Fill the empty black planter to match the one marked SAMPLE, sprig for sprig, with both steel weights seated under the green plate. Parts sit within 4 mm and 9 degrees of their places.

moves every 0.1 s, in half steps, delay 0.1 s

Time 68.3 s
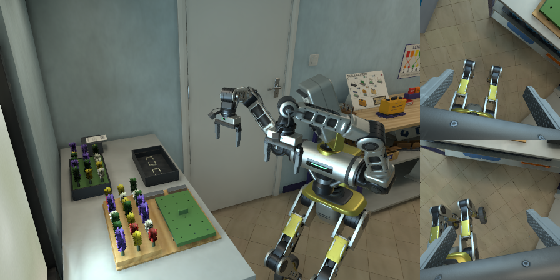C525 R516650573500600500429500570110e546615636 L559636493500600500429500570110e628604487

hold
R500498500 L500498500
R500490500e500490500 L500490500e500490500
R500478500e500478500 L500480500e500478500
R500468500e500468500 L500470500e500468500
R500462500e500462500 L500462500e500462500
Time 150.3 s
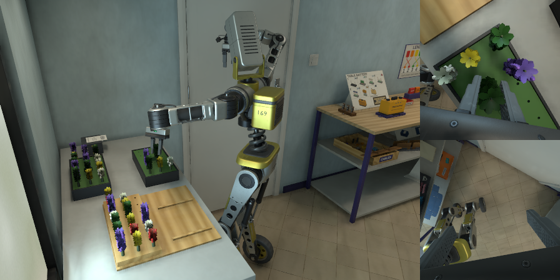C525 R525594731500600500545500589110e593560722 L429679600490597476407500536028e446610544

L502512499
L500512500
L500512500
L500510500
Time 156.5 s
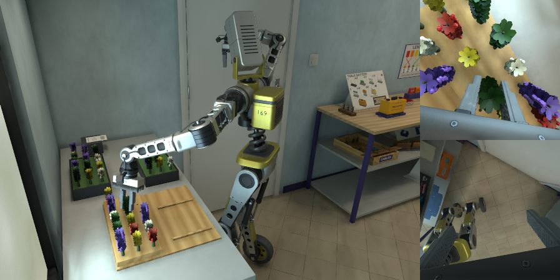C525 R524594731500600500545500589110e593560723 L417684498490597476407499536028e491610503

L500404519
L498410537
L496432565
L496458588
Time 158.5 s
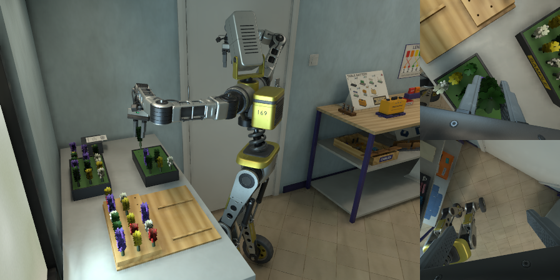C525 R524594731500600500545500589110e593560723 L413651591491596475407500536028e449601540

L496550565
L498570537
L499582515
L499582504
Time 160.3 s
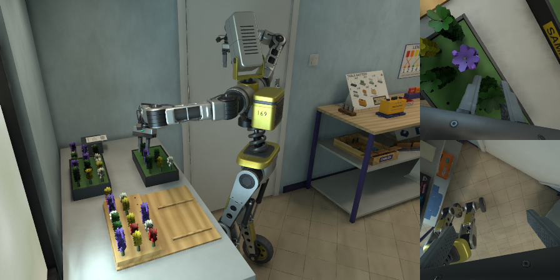C525 R524594731500600500545500589110e593560722 L412680606491597476407500536028e443613554

L499510503
L500512500
L500512500
L500512500
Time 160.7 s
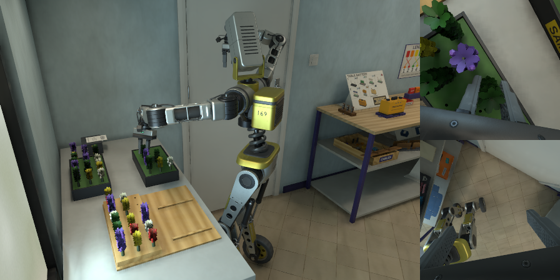C525 R524594731500600500545500589110e593560722 L412683606491597476407500536028e443613554

L500512500
L500510500
hold
hold
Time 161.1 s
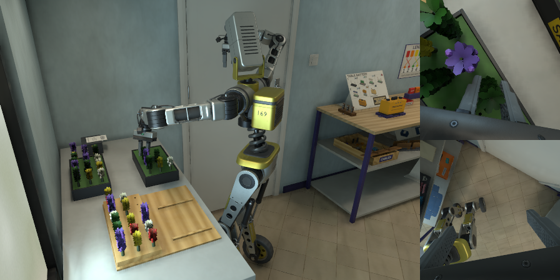C525 R524594731500600500545500589110e593560722 L412685606491597476407500536028e443614555

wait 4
L502502499
hold
hold
hold
L499502498500500500516
hold
hold
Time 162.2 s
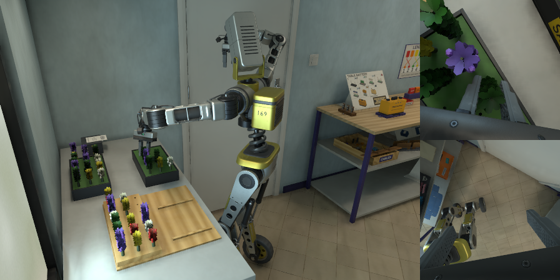C525 R525594731500600500545500589110e593560722 L412685606490597476407500536029e443614555

hold
L500484500
L501452502
L500424500
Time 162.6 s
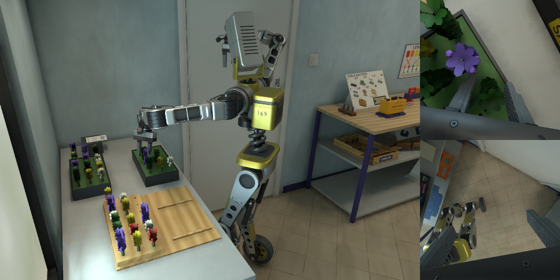C525 R524594731500600500545500589110e593560722 L412684606490597476407500536044e443614554

L499406498
L494404483499500498504e506458481
L486416458e513460464
L480442433
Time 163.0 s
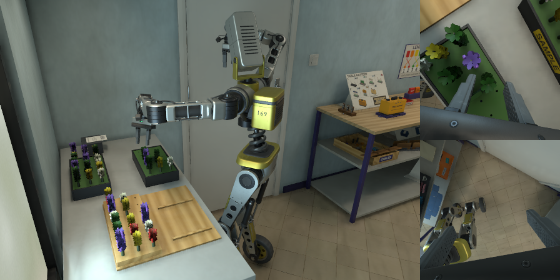C525 R525594731500600500545500589110e593560722 L412665605490597476407500536044e444606551

L476476415
L472500404
L471510400
L471512400
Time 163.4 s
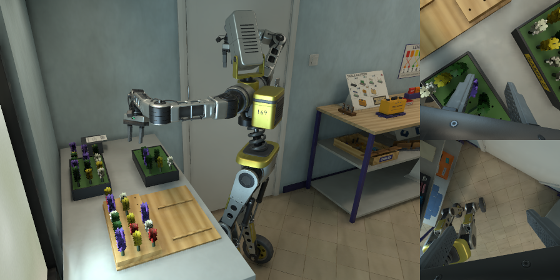C525 R525595731500600500545500589110e593560723 L406658587491597476407500536048e449604539

L471514400
L469514403
L469514403
L471512402
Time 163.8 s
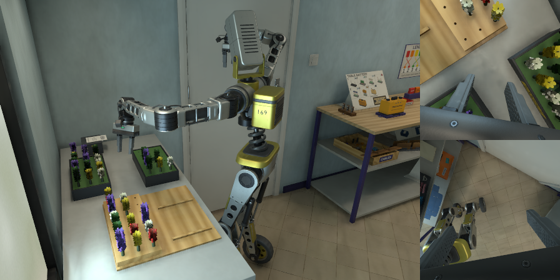C525 R525594731500600500545500589110e593560723 L400661565491597476407500536048e456606528

L473514400
L472520404
L473532414
L480542433
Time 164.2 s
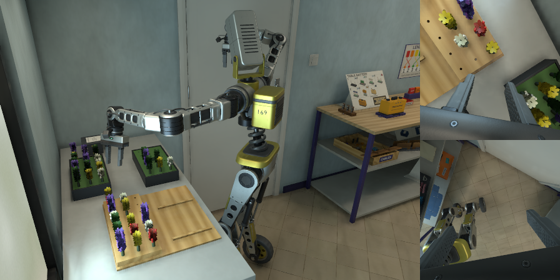C525 R525594731500600500545500589110e593560723 L393665543491597476407500536048e461607522

L489546461
Re499500498 L495536485e500500500
L499516496
hold
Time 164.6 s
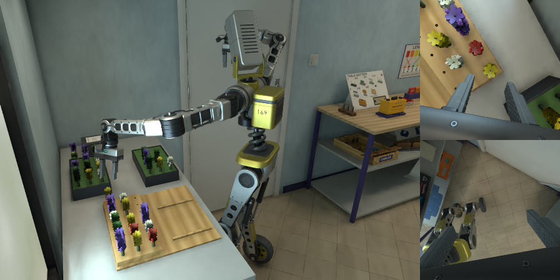C525 R524594731500600500545500589110e593560723 L390674534491597476407501536048e461609522

hold
L500502500
L499512498
L497534492
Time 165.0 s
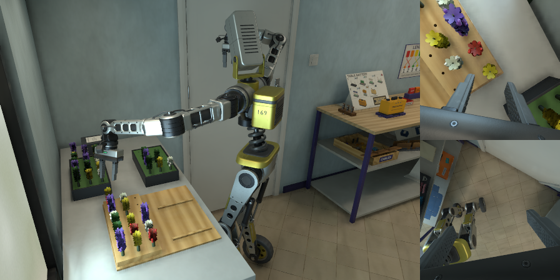C525 R525594731500600500545500589110e593560723 L390674533491597476407500536048e461609522

L496554487
L494560487
L494554487
L496546489
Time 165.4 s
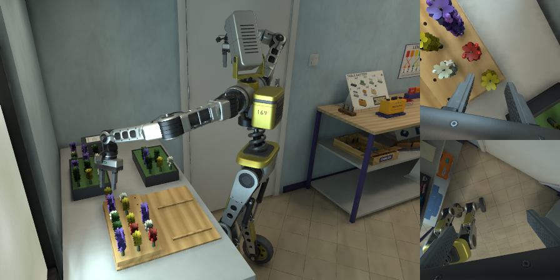C525 R524594731500600500545500589110e593560723 L389686531491597476407501536048e460611523

L497534492
hold
L499502498
L500498500501500502460
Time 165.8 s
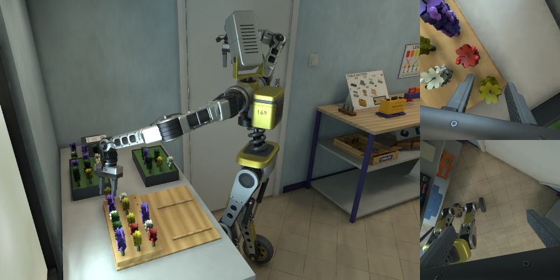C525 R524594731500600500545500589110e593560723 L388691529491597476407500536048e459614525

L500500500501500502460
L500500500500500500465
hold
L500496500
L500470500
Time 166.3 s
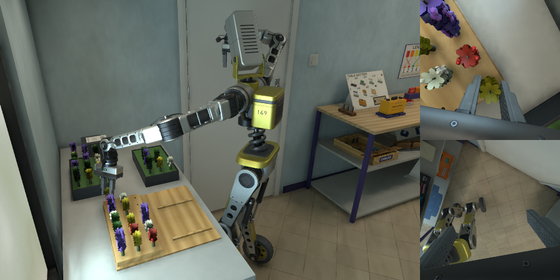C525 R524594731500600500545500589110e593560723 L388691529491597476407500536028e459614525

L501438502
L508416512
L517410526
L532422546
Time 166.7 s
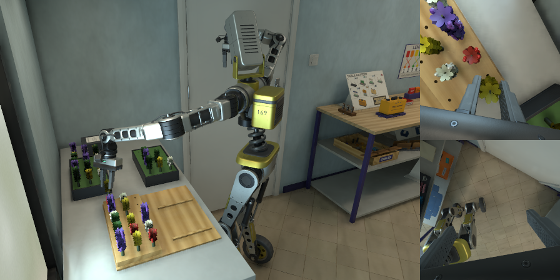C525 R524594731500600500545500589110e593560723 L389679530490597476407500536028e461610522

L544440563
L553456577
Re499500498 L556468585e502488499
L558474584e496488506
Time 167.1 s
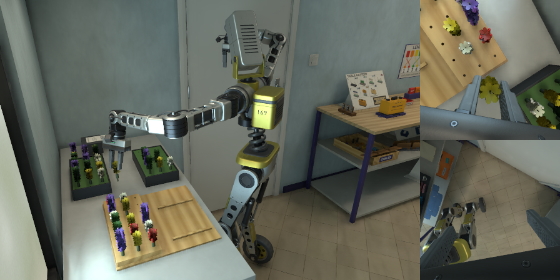C525 R525594731500600500545500589110e593560723 L398665543490596476407499536028e465608518

L558476586
L558476586
L559474588
L558474586
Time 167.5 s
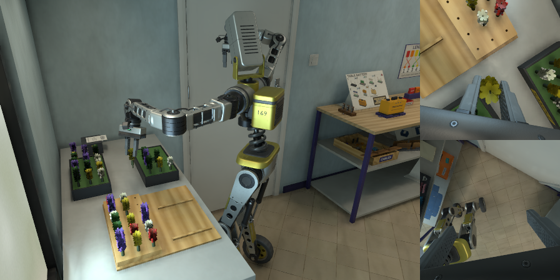C525 R525594731500600500545500589110e593560722 L411659562490596476407499536028e463606520

L558476586
L558476586e465484541
L558474586e463478548
L558474586
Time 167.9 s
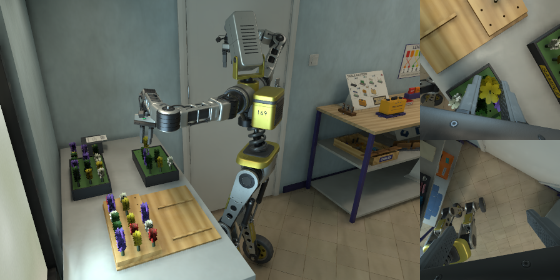C525 R524594731500600500545500589110e593560722 L424653580490596476407500536028e457603527

L556480585
L551500578
L546528569
L532554546
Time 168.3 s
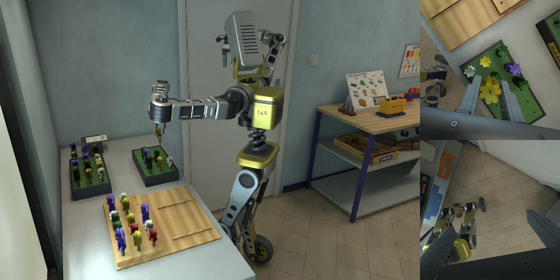C525 R525594731500600500545500589110e593560722 L437650599490596475407500536028e448600540

L517574524e489522523
L505584509
L501586502
L499576498
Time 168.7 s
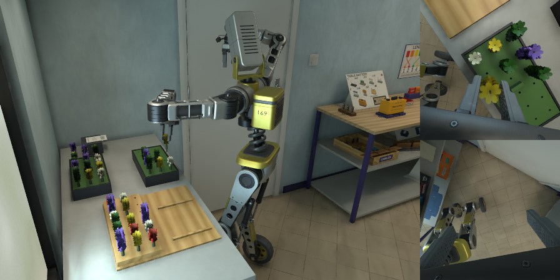C525 R525594731500600500545500589110e593560722 L441665605491596475407500536028e445605547

L499560498
L500534500
hold
L500500500
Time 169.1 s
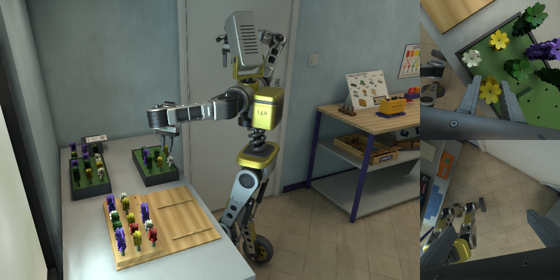C525 R524594731500600500545500589110e593560722 L441678605491597476407500536028e445611548

hold
hold
L500504500
L500508500
L500512500
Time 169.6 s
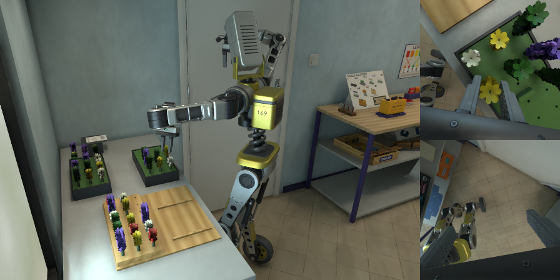C525 R525594731500600500545500589110e593560722 L441678605491597476407500536028e445611548

L500512500
L502512499
L500510500
L500510500
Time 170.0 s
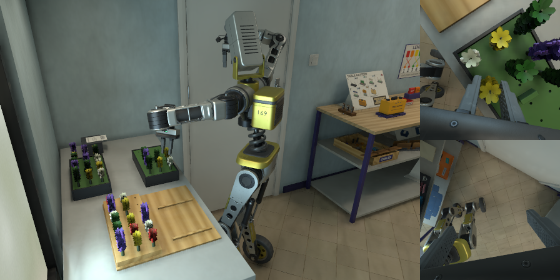C525 R525594731500600500545500589110e593560722 L442681605491597476407500536028e445613548

L500512500
L500512500
L500512500
L500510500
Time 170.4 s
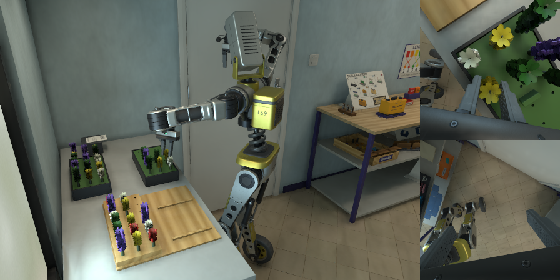C525 R524594731500600500545500589110e593560722 L441684605491597476407500536028e445614548

L500510500
L500508500
hold
hold
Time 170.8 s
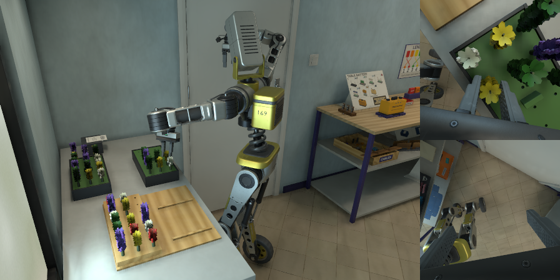C525 R525594731500600500545500589110e593560722 L441685605491597476407500536028e445615549

L500500500500500500516
hold
hold
hold
L500488500
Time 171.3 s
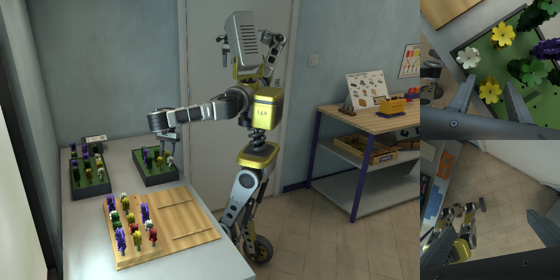C525 R524594731500600500545500589110e593560722 L441685605491597476407500536044e445615549

L500458500e500476494
L500426500e501460489
L499406498
L494406487500500500504
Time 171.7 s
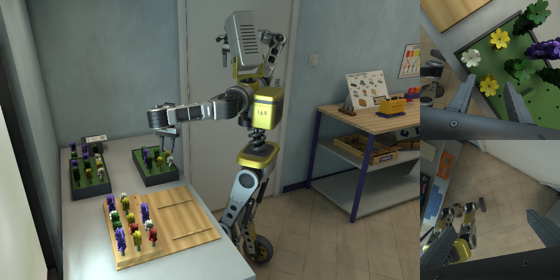C525 R524594731500600500545500589110e593560722 L441676605490597476407500536044e445610547

L485418461
L474440435
L466476417
L462502407
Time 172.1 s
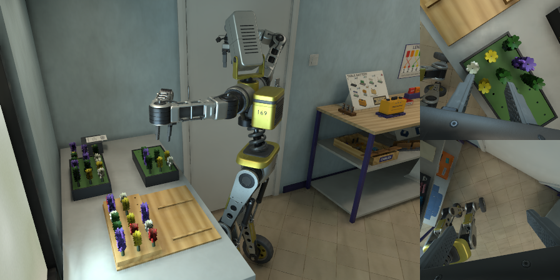C525 R525595731500600500545500589110e593560722 L438659597490597476407499536048e449604538

L461514403
L461518403
L462518405
L460516406
